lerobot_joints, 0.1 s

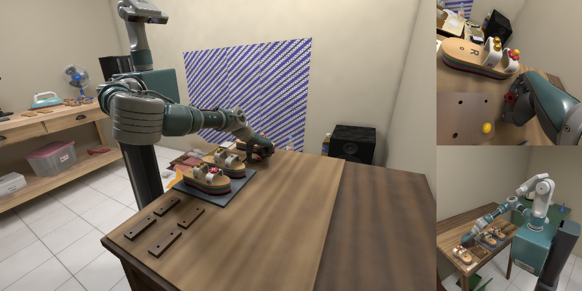R joints 91 35 -107 113 57 -41 41, 490 51 7, 4 3 -100, 60 80 4, 14, tips 17 25 107, 18 65 108, 6 43 70, -10 40 62, -21 40 56. Torso joints 629. Base. Camera 698 -644 390, -44 81 -39, 89 45 -9
{"j1.pos": 90.6, "j2.pos": 34.6, "j3.pos": -107.2, "j4.pos": 112.8, "j5.pos": 57.3, "j6.pos": -41.1, "j7.pos": 40.7, "grip.pos": 15, "thumb_x.pos": 16.8, "thumb_y.pos": 25.2, "thumb_z.pos": 106.7, "index_x.pos": 17.7, "index_y.pos": 64.7, "index_z.pos": 108.4, "middle_x.pos": 6.5, "middle_y.pos": 43.5, "middle_z.pos": 69.8, "ring_x.pos": -9.6, "ring_y.pos": 40.0, "ring_z.pos": 61.7, "little_x.pos": -20.9, "little_y.pos": 39.6, "little_z.pos": 56.2, "t1.pos": 629.4, "forward.pos": 0.0, "left.pos": 0.0, "turn_left.pos": 0.0}

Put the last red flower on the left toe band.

{"j1.pos": 91.3, "j2.pos": 35.0, "j3.pos": -106.8, "j4.pos": 113.4, "j5.pos": 58.2, "j6.pos": -41.5, "j7.pos": 40.5, "grip.pos": 11, "thumb_x.pos": 16.7, "thumb_y.pos": 26.8, "thumb_z.pos": 106.1, "index_x.pos": 18.5, "index_y.pos": 60.2, "index_z.pos": 106.9, "middle_x.pos": 6.5, "middle_y.pos": 43.4, "middle_z.pos": 68.5, "ring_x.pos": -9.7, "ring_y.pos": 40.3, "ring_z.pos": 61.3, "little_x.pos": -20.8, "little_y.pos": 39.5, "little_z.pos": 54.7, "t1.pos": 629.4, "forward.pos": 0.0, "left.pos": 0.0, "turn_left.pos": 0.0}
